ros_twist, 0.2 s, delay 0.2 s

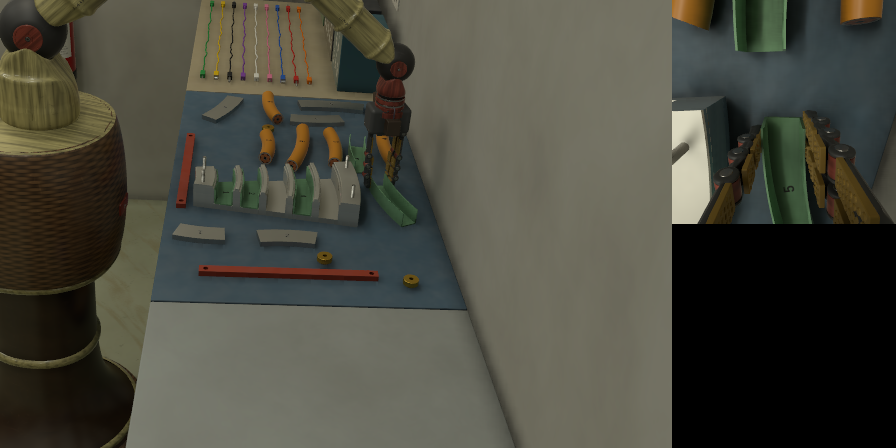R 754 130 31, 0 1 -100, 95 30 0, 38. Base. Camera 641 -1599 935, 1 86 -51, 99 4 10

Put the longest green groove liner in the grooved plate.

twist: {linear: {x: -0.002, y: -0.001, z: 0.147}, angular: {x: 0.00, y: 0.02, z: 0.26}}
gripper: {position: 0.028}
cmd_vel: {linear: {x: 0.000, y: 0.000}, angular: {z: 0.00}}
